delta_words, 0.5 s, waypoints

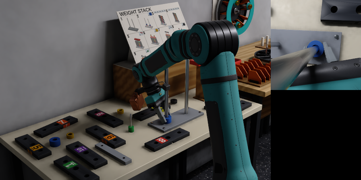R 113 686 1470, 40 90 -19, -53 5 -85, 40. Camera 719, -1 35 94, 100 3 0

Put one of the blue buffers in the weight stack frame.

R right 0 open 16
